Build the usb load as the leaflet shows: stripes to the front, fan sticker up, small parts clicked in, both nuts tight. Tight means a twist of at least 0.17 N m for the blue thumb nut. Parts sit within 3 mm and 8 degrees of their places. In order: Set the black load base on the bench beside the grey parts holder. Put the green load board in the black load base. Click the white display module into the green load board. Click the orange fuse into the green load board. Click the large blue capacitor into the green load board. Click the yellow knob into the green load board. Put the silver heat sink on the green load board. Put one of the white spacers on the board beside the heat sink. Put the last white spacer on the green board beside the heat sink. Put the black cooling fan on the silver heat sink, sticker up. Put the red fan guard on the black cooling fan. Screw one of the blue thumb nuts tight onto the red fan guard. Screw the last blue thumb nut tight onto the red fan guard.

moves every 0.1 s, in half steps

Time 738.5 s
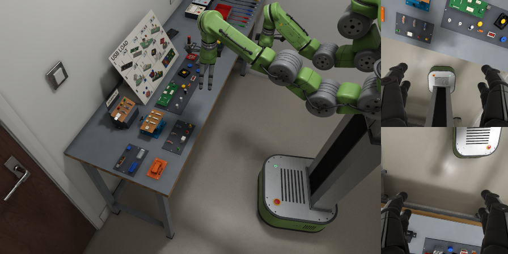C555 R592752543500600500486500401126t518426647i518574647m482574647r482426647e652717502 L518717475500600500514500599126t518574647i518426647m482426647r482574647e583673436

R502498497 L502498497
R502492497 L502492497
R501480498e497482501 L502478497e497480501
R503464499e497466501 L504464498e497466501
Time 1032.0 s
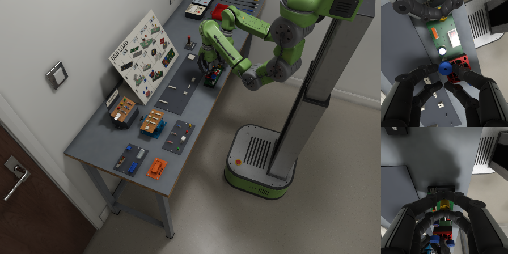C555 R541774557486594468592501460000t518493646i518506646m482505643r482492643e623730558 L521766533500600500565500424022t518520647i518482647m482490647r482507647e572729482

L494500510500580500500m500506500
L494500510500584500500t500494498i500510497m500508496r500492496
L496500511500584500500t500482493i500526488m500523486r500476486
L497500512500582500500t500473486i500538477m500535474r500464473
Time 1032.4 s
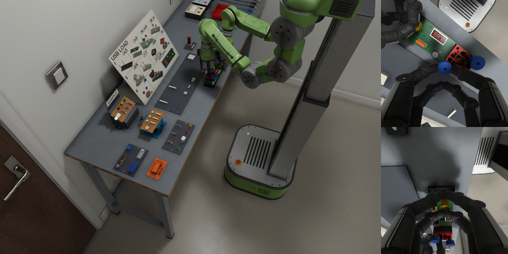C555 R541774557486594468592501460000t518493646i518506646m482505643r482492643e623730558 L520767535500600500511500401017t519517646i518484646m482494646r482504646e571727483

L501498514500582500500t500474487i500539477m500535475
L502498513500584500500t500481491i500530485m500527483r500473482
L504498514500584500500t499488495i500521491m500518490r500481489
L505498512500584500500i500520492m500517491r500482490
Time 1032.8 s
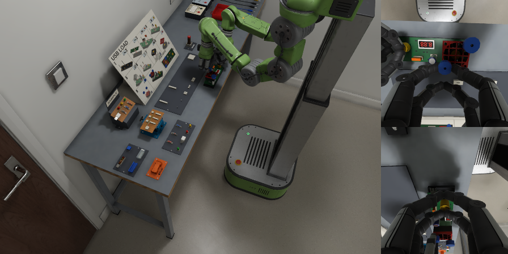C555 R541774557486594468592501460000t518493646i518506646m482505643r482492643e623730558 L520767538500600499455499411017t519517646i518484646m482494646r482504646e571725485

L507498511501584498500t499485494i500524489m500521488r500478487
L508498510501584498500t499482492i500528486m500526485r500474484
L509498508502584501500t500479490i500532482m500529481r500471480
L510498506502584501500t500476488i500536479m500533478r500467477
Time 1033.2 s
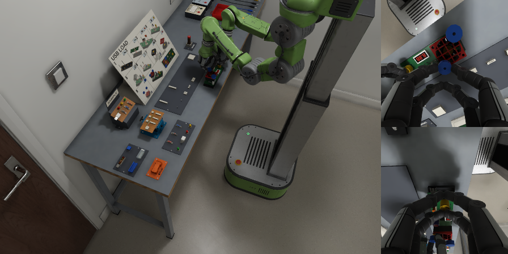C555 R541774557486594468592501460000t518493646i518506646m482505643r482492643e623730558 L522767540500600500413500451017t519517646i518484646m482494645r482504645e572723485

L511498504500584500500t499474486i500539476m500536474r500464473
L511498504500584500500t499473486i500541474m500537473r500463472
L511498502500572500500
L507498500500552500500
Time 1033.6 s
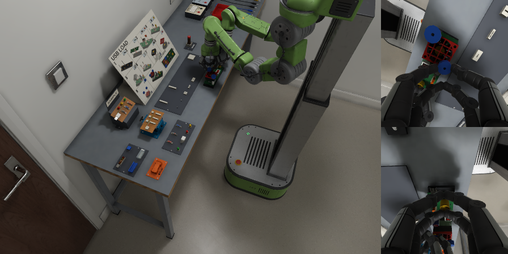C555 R541774557486594468592501460000t518493646i518506646m482505643r482492643e623730558 L525767541500600500400500502016t519516645i518484646m482494645r482503645e573721484

L505498499500536500500
L503498499500530500500
L503498499500528500500
L503498499500530500500
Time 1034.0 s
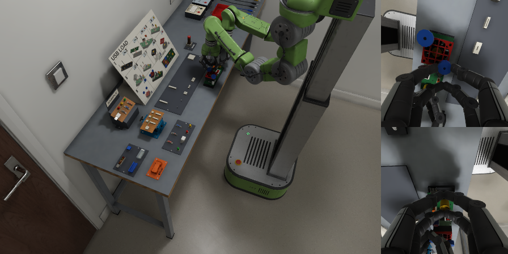C555 R541774557486594468592501460000t518493646i518506646m482505643r482492643e623730558 L525767541500600500403500522016t520516645i518484646m482494645r482503645e574721483

L504498498499530502500
R500500500500500500500 L500500500500496500500i501541474
hold
Li501541474
